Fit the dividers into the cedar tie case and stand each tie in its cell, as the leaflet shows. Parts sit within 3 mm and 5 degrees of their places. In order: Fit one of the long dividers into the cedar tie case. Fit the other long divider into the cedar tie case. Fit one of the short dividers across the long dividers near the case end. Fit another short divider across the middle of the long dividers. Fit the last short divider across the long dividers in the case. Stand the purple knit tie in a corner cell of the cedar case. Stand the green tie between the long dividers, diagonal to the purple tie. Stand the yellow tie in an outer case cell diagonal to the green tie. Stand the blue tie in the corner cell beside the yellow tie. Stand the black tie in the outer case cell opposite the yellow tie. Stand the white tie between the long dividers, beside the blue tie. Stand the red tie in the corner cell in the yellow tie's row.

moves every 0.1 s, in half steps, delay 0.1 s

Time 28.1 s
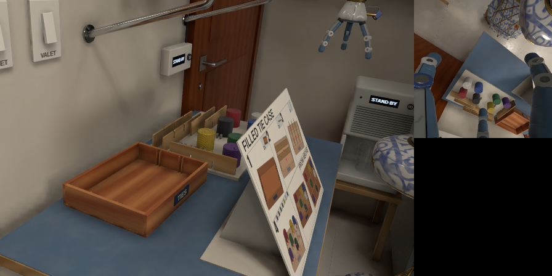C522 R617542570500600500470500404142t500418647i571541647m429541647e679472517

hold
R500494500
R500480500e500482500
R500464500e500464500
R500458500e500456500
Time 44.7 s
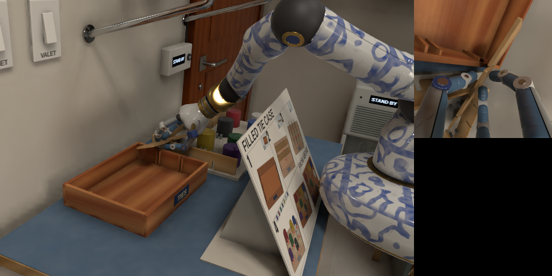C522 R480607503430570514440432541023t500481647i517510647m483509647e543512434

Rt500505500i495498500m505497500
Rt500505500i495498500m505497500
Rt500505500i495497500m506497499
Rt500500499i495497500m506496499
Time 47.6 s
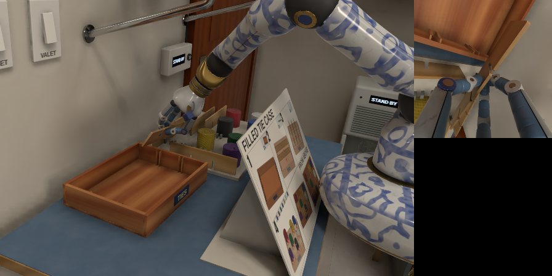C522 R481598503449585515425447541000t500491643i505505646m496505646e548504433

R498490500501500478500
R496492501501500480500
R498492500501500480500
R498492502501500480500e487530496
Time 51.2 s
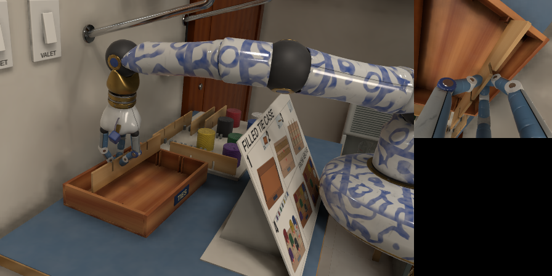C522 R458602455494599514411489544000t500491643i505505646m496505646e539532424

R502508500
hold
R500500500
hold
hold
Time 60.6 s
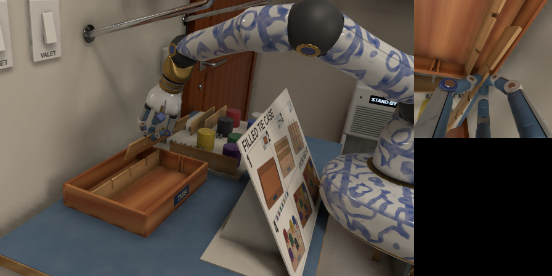C522 R472596483471593522418464543000t500489646i505504645m496504646e547513418

R505492398493488481500e517500463
R501490401489488477500e509504478
R499490411486492474500e497512494
R497492424484496474500e487520508
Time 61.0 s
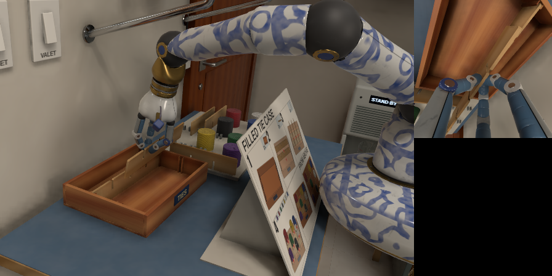C522 R474594461482597514410478538000t500489646i505504645m496504646e551513409

R495496442487502478500e484518516
R496502458489504483500e483518519
R496506470492504487500
R497512478493504491500
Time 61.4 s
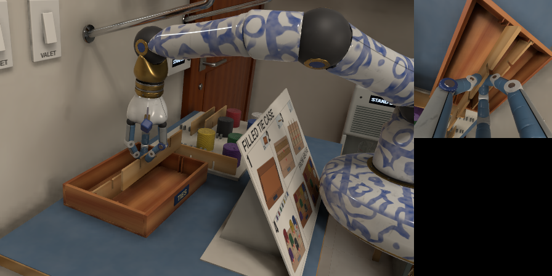C522 R473594448497600506408495540000t500489646i505504645m496504646e548517410

hold
R500502498
hold
hold
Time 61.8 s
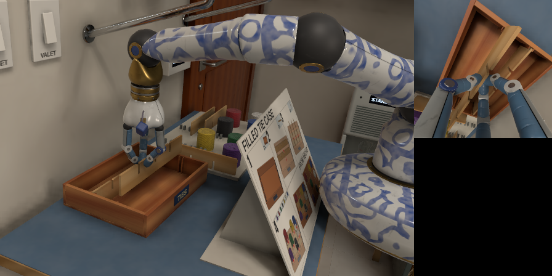C522 R473596446500600504409498541000t500489646i505504645m496504646e547519412

R500504502500502502500
R502510502503502504500
R502512502503502504500
R502512502503504504500
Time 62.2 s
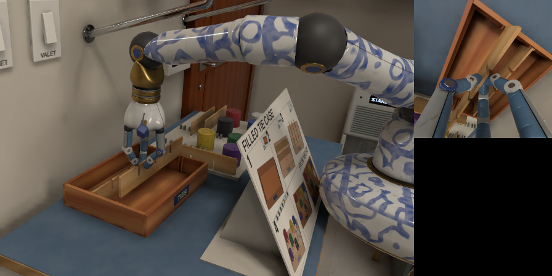C522 R473597447498600505409496542000t500489646i505504645m496504646e547519411

R500514500
R500514500
R500514500
R500514500
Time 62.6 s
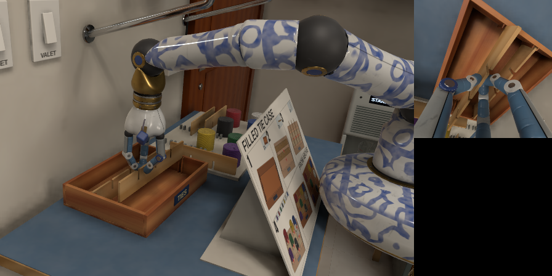C522 R473600447497600505410495543000t500489646i505504645m496504646e547520410

hold
hold
hold
R502506500
R502514500
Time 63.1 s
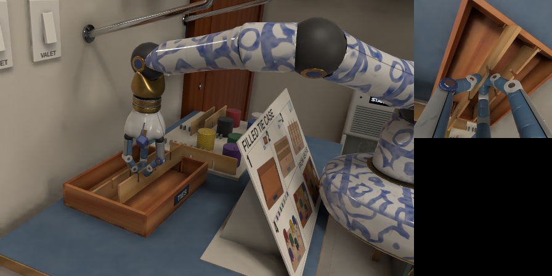C522 R473602447497600505410495543000t500489646i505504645m496504646e547521410

R502516500
R500514502
hold
hold
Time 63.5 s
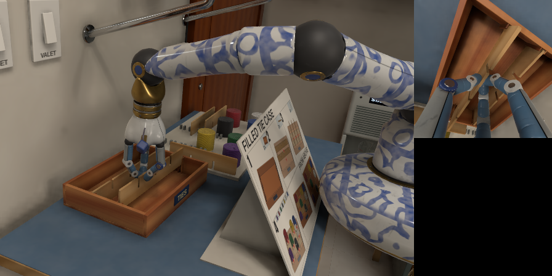C522 R473605447497600505410495543000t500489646i505504645m496504646e546522410

hold
R500510500
R500522500
R500524500
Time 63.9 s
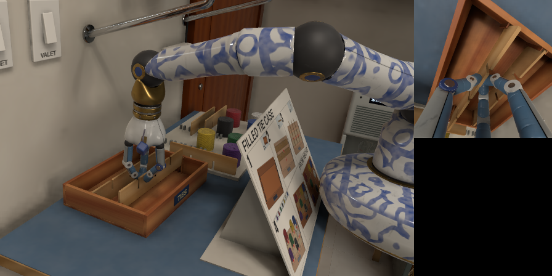C522 R473606447497600505410495543000t500489646i505504645m496504646e546523410

R502520500
R502516500502500500500
R500514500t500525484i472483475m529482473e499518492
R500510498t500509496i489494493m511493493e499510496
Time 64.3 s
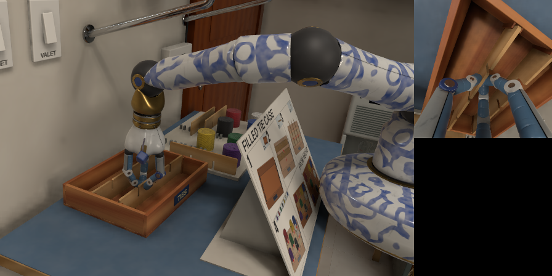C522 R473611447497600506410495543000t500489646i505504645m496504646e546525410

Rt500499500i501500500m499500500e500502500
Rt500499500i501500500m499500500
R500502500t500498499i501500499m499500499
Rt500498499i501500499m499500499
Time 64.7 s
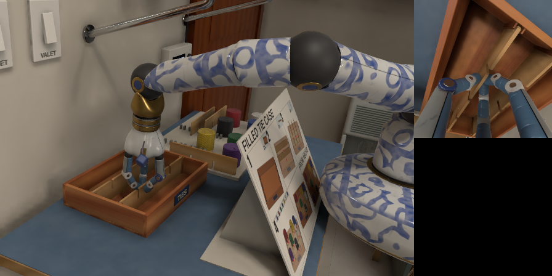C522 R473612447497600506410495543004t500487647i507505646m494505647e545526410

Rt500495499i505502499m495502499
Rt500495500i506502500m491504499
Rt500497501i506503501m490504500
Rt500500501i504502501m495502501
